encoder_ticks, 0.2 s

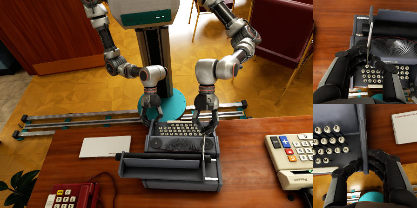R joints 22 -5 -50 93 -15 -90 144, 590 -4 49, 56 -5 -82, -9 -100 0, 9, tips 0 -13 144, 23 14 146, 0 14 146, -23 14 146. L joints 52 35 -45 88 -140 76 -60, 717 225 161, 59 -6 -81, -9 -100 0, 0, tips 0 14 145, 23 -3 145, 0 -3 145, -23 -3 145. Torso joints 705. Camera 1149 107 851, -64 -9 -76, 0 99 -11
2294,1992,1475,3104,1881,1019,3685,9,0,-13,144,23,14,146,0,14,146,-23,14,146,2643,2448,1539,3048,456,2908,1361,0,0,14,145,23,-3,145,0,-3,145,-23,-3,145,705

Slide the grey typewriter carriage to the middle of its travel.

2294,1993,1474,3105,1880,1018,3684,0,0,10,131,23,1,140,0,2,141,-23,2,141,2637,2486,1551,3035,484,2884,1327,0,0,-12,130,23,5,140,0,5,141,-23,5,140,705
